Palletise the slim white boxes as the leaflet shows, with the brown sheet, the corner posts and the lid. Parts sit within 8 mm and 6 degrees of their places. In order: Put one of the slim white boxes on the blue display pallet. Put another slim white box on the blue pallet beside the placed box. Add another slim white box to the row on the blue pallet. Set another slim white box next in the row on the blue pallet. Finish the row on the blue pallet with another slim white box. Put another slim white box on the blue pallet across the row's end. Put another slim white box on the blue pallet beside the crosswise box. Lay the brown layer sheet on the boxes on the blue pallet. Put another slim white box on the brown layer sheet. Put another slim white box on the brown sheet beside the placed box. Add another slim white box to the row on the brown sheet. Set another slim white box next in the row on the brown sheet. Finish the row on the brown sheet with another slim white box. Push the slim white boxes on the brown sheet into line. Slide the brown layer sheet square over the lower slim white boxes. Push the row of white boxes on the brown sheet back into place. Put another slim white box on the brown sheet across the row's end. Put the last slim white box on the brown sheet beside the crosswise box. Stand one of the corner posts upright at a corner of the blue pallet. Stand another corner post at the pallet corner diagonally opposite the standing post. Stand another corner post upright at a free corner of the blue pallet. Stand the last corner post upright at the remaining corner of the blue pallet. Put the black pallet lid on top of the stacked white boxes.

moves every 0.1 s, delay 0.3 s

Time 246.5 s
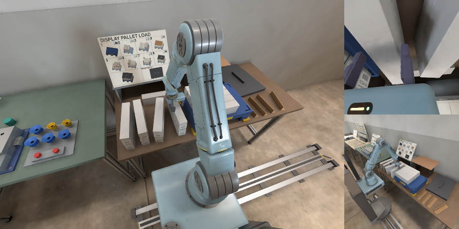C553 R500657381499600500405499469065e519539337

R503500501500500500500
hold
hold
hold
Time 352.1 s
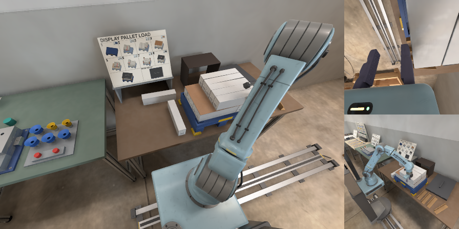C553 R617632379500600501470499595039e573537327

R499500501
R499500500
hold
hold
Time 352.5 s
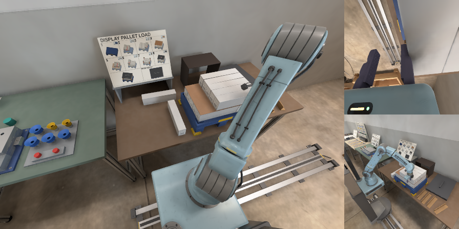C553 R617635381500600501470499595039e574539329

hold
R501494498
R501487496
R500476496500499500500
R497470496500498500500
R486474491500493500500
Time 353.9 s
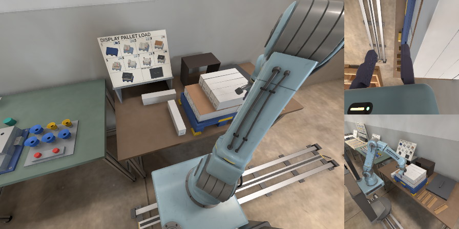C553 R595624367500600501437499578049e560524312

R440513498500477500500e487498500
R441513503500478500500
R440513508500478500500
R441513512500479501500
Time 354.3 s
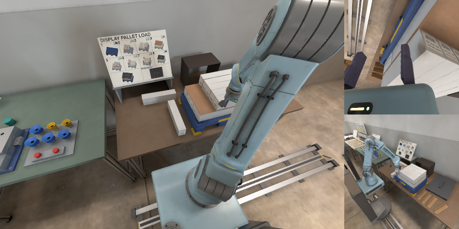C553 R569630361500600501413500549065e552521307

R443512515500481501500
R443513519500482500500
R443513521500482500500
R444512522500482501500
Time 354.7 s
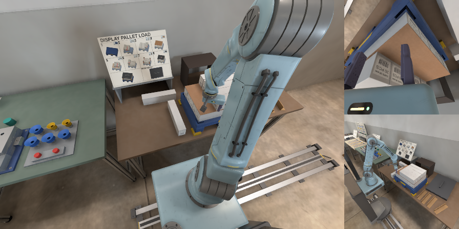C553 R543636364500600501402500518065e545522312

R445514522500483501500
R451521520500485500500
R460528517500488500500
R476536511501493500500
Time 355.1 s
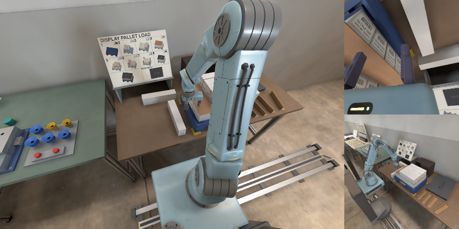C553 R518641372499600501401500490065e536527324

R489539505501497500500
R496534501
R500525501
R501513500
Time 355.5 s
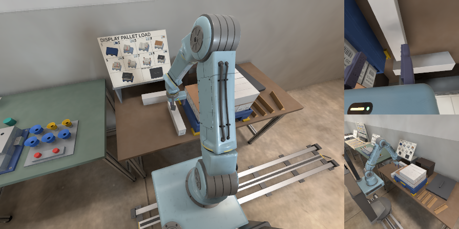C553 R501653379500600500404500472065e526537337

hold
hold
hold
R500515500
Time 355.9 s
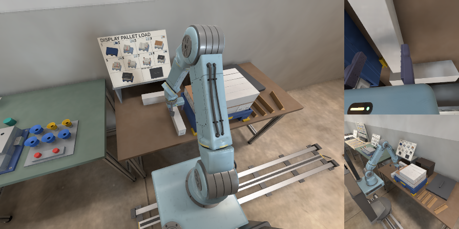C553 R499664380499600501404500471065e523544344

R500529500
R501533501
R502527501500500500492
R502517500
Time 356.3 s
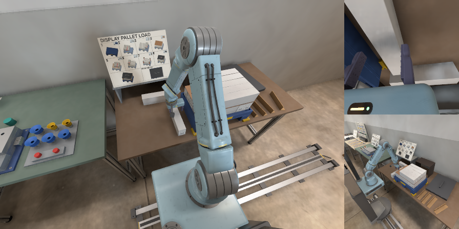C553 R500669380499600501404500472065e522545345

R503507501500500500479
R504501501
R504500501
hold
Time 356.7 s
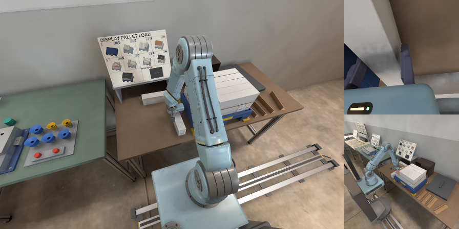C553 R500679380499600500404499472055e519554351

hold
hold
R500487500500500500490
R500471500
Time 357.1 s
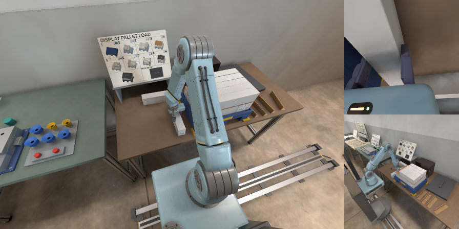C553 R501679380499600500404500472049e520554352

R500454500
R501443500e521465470
R505438498
R512439495
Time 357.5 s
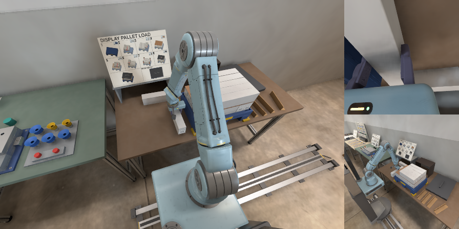C553 R502670380499600501404500472048e521550349

R523445491
R534448488
R541452490500499500500
R542454496
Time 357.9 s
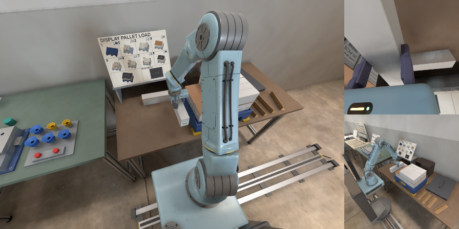C553 R505644379500600501404500472048e530534334

R540453506
R537453516
R534455526
R528462530
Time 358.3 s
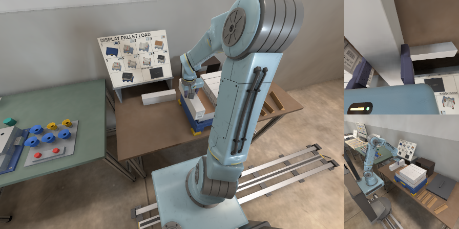C553 R523623376500600501404500471048e540523316

R522475529
R516492524
R510513517500500500500
R506531510
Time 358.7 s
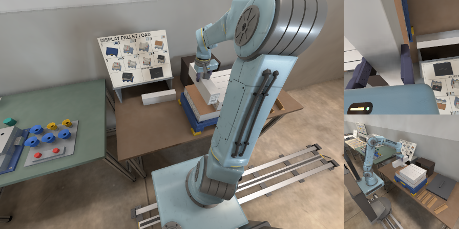C553 R536605387500600501404500471048e544522312

R502542505
R500543501
R500536500
R501526500
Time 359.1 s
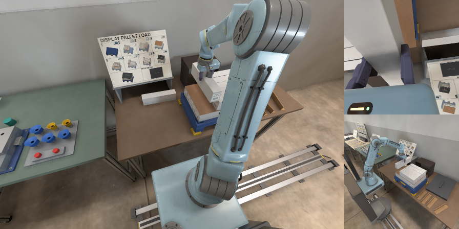C553 R540613393500600500404500470048e547525319

R500514499
hold
R500500500
R500500500
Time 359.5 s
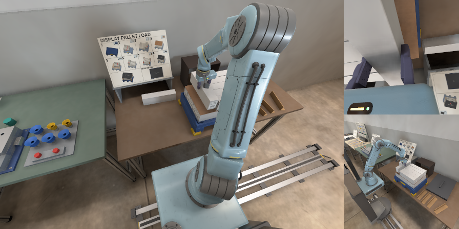C553 R540627393500600500404500471048e548530327

hold
hold
hold
hold
hold
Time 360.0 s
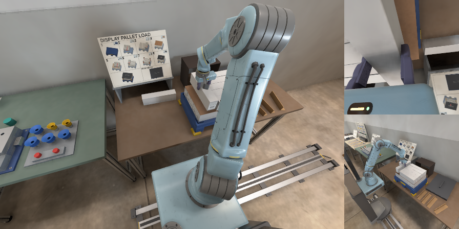C553 R540628393500600501404500471048e548530327

R500509500
R501518500
R501519500
R501513500
R500506500
R500502500
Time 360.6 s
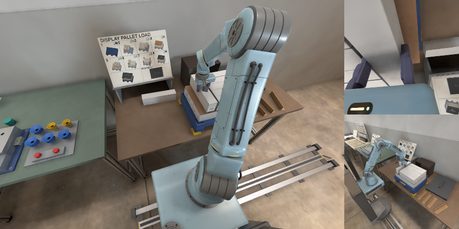C553 R540633393500600500404500471048e549531329

hold
hold
R499501500500500500510
R498501500500500500505
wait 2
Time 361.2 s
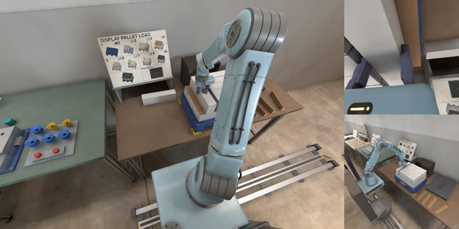C553 R540635393500600501404500471048e549533331

hold
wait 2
R500488500
R500474500e502492486
R500459500
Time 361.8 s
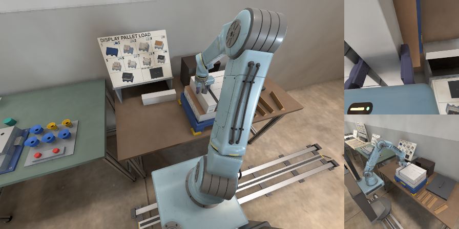C553 R540635393500600501404500471053e548533331

R500451500500499500500
R496453502500496500500
R491463505499493500500
R484482510499487500500
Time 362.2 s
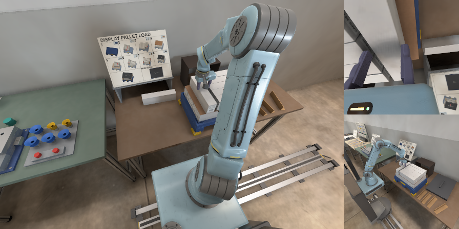C553 R540624393500600501404500471053e549529326

R478501514500481500505
R470519520500475500500
R464531524500469500500
R461536525500467500500
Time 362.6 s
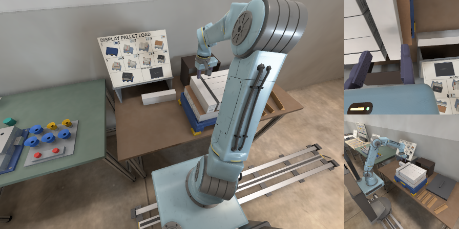C553 R536609395500600500408500460053e547526321

R460537524500466501500
R460537525500466501500
R460537526501465500500
R459537526501465500500
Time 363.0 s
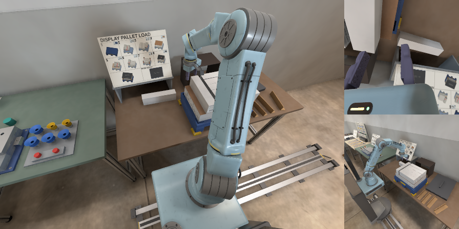C553 R521620405501600500434500425058e544535335

R459538525500466501500
R463539523500469501500
R467540521501472501500
R477540514501480500500
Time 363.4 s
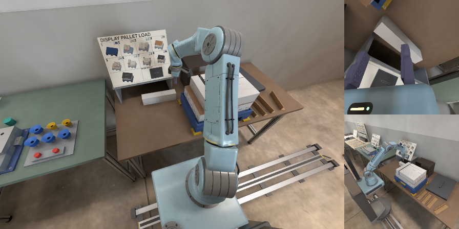C553 R504635415500600500480500402058e538550351

R487541509501489500500
R495533504501495500500
R499524501
R500513500e503508504
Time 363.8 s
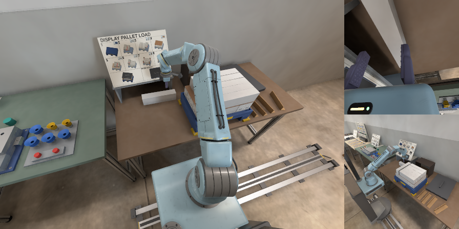C553 R490653424500600500520500402058e530567362

hold
hold
hold
R500515500
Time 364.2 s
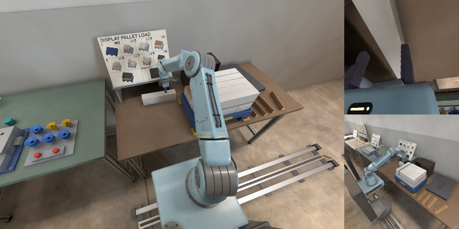C553 R489663425500600501525501403058e529574366

R500529500
R500534500
R500501500
hold
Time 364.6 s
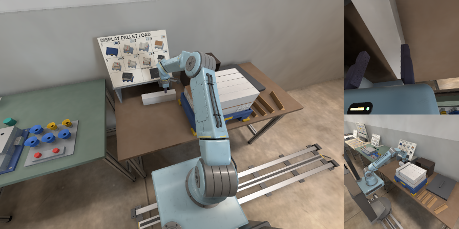C553 R489666425500600501524501403058e529576366

hold
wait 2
R498500495500500500513
R494499491501500500500
R486501489504500501500
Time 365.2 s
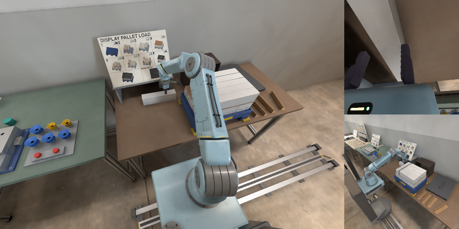C553 R489666425499600501524501403058e529576366

R478505488506500502500
R478507489506500501500
R482506491505500501500
R489503495503500501500
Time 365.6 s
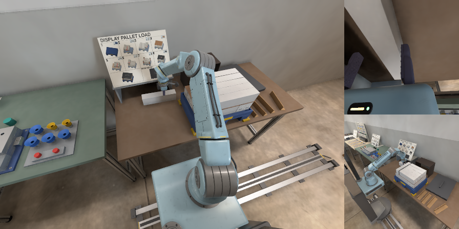C553 R484667421498600506524506403071e528573365

hold
R500500500
hold
R500501500
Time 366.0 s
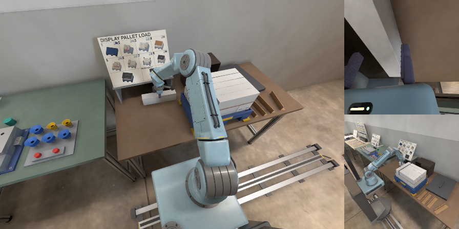C553 R478669418497599511524512404071e523571363

R500507501
R500514502
R500518503
R500519502
R500518502
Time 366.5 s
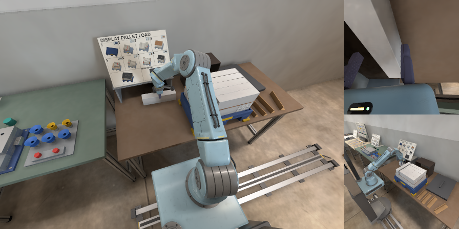C553 R478671418497599511524512404071e523572364

R500515502500500500497
R501508501
R501502499500500500496
R501499498499500500500
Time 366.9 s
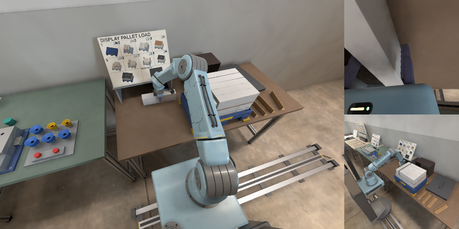C553 R478679419497599511524512404071e522577366

hold
R500499499499500499500
R500499499499500499496
R500500499499500500500
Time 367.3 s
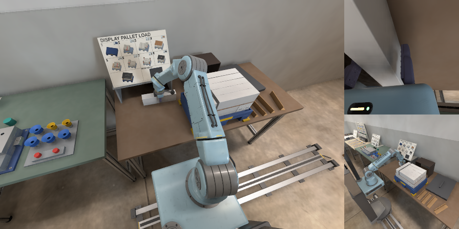C553 R478680419497599510524511403066e522579366

R500500499499500500500
R500500499499500500500
R500499499499500500496
R501499499499500500500
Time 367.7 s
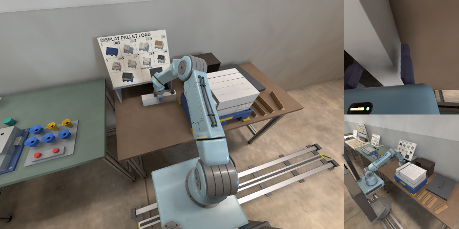C553 R478680419497600509524510403062e521579366

R500499499499500500500
R500499499499500500500
R500500499499500499496
R501500499499500499500
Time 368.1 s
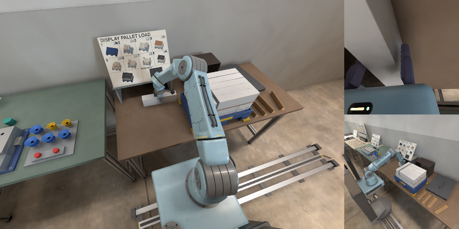C553 R478679418498600508524508403058e522579367

R500500499498500500500
R500499499
R500499499499500500496
hold
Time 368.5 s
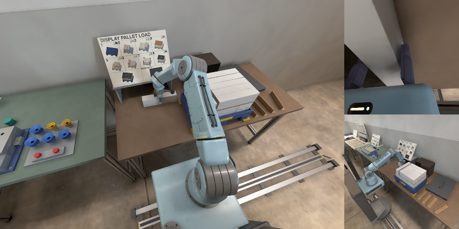C553 R478679418498600506524506403055e522579367

R501499499499500499500
R501499499499500499497
R500499499499500500496
R500499499499500500504
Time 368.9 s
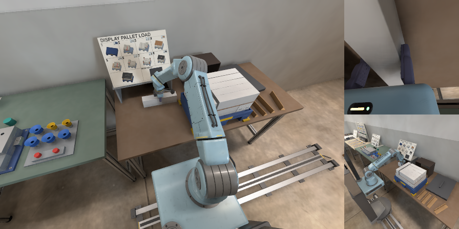C553 R478679417498600504524505403051e522579367

R500499499499500500490
R500499499499500500500
R501499499
R501499499499500500500
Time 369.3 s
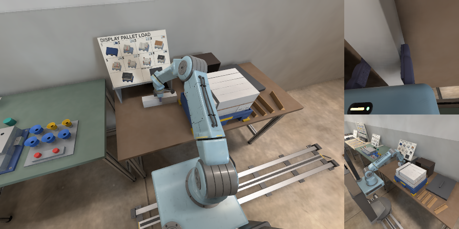C553 R479679417499600503524503403049e522579367

R500499499
R500499499499500499500
hold
R500499499499500500500
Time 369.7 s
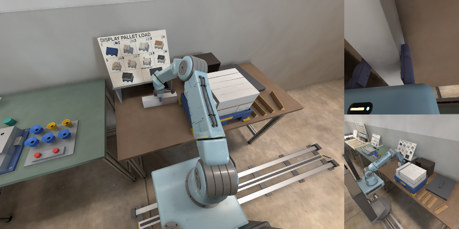C553 R479678417499600501524501403049e522579367

R500500500
hold
hold
R500485500
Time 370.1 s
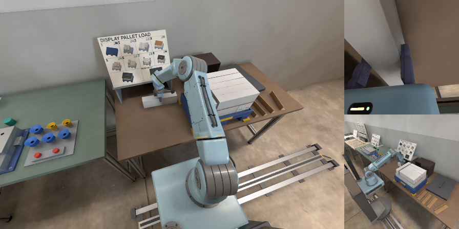C553 R479678416500600500524500403049e522579367

R500469500
R500453500
R500443500
R500436501
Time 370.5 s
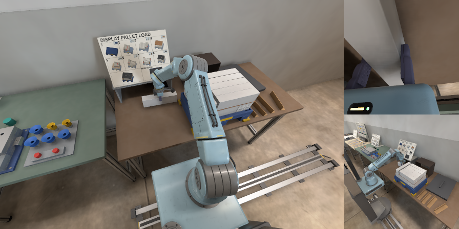C553 R479674416500600500524500403049e522578366

R501434500500501500500e506469483
R503437498500505500500e507470482
R508441496500511500500
R514454492500520500500
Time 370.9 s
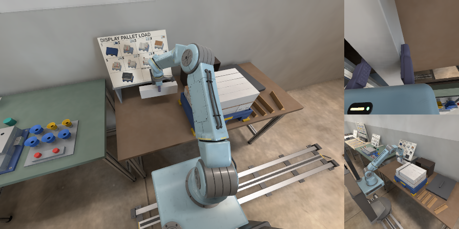C553 R479649416500600500524500403049e524565360

R520468488500527499500
R524477485501533499500
R527479484501536499500
R530479482500537499500
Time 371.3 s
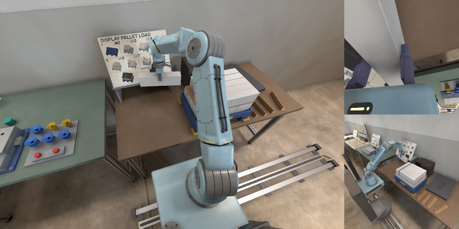C553 R482628414499600501507501400049e528551351

R533478481500537500500
R536475478501537499500
R539473476501536499500
R542471474501533499500
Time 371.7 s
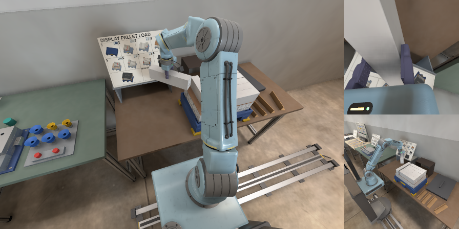C553 R496617406501600501449501414049e532540340

R543471474500529499500
R537482478500521499500
R528498483499514499500
R519518489499509500500
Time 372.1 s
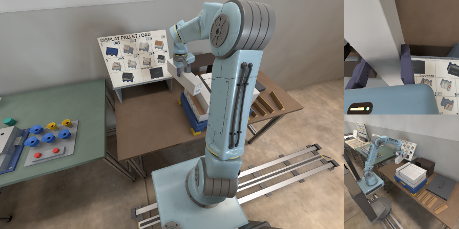C553 R513606395502600502413503451049e536528325

R511534494500505500500
R505544497
R501545499e504511520
R500537499
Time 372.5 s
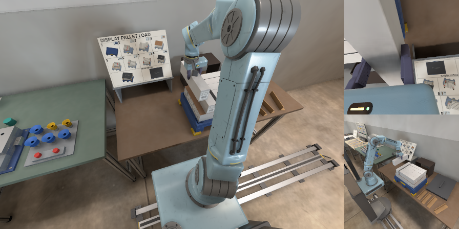C553 R524608389502600501405503469049e539523316

R500527499
R499514499
hold
hold
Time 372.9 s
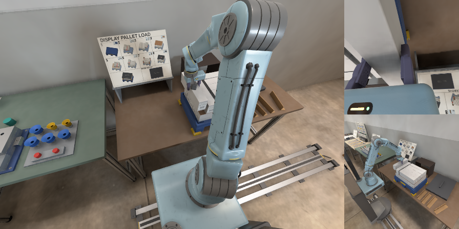C553 R525625388503600501405503470049e541527323

R501510500
R502519501
R505517502
R509508502
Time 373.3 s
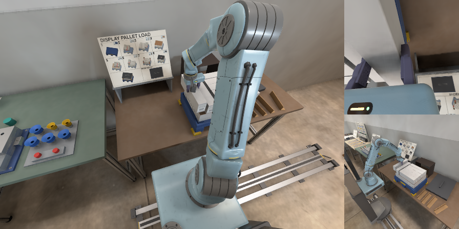C553 R525628389503600502405503470049e541528325

R512503503
R511501504
R505501501
R498502498
